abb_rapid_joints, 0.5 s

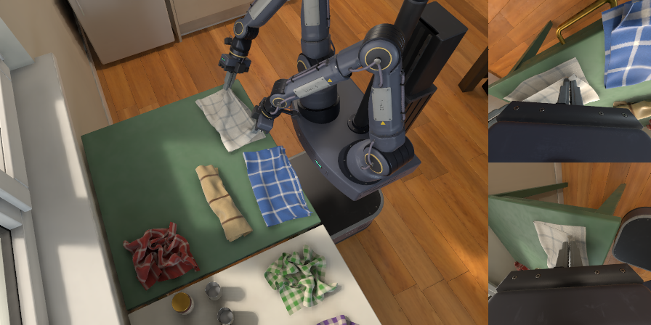R joints 90 1 48 130 36 29 -173, 347 -351 838, 50 23 -84, -85 -4 -52, 3. L joints -81 45 -34 112 12 24 8, 340 -129 836, 31 -21 -93, 57 82 0, 2. Torso joints 404. Base. Camera 651 490 1867, -19 -44 -88, -90 44 -3
T_ROB_R: MoveAbsJ [90.4,0.8,47.5,130.2,35.7,28.6,-172.7], vmax, fine, tool0;
T_ROB_R: g_MoveTo 3.2;
T_ROB_L: MoveAbsJ [-81.2,45.2,-34.4,112.4,12.0,23.8,7.5], vmax, fine, tool0;
T_ROB_L: g_MoveTo 1.9;
Set_torso [404.2];
Set_base [0.0,0.0,0.0];

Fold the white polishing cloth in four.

T_ROB_R: MoveAbsJ [91.2,1.8,47.7,130.3,35.4,28.4,-174.0], vmax, fine, tool0;
T_ROB_R: g_MoveTo 5.8;
T_ROB_L: MoveAbsJ [-81.8,45.7,-34.0,113.4,12.3,22.5,8.0], vmax, fine, tool0;
T_ROB_L: g_MoveTo 0.0;
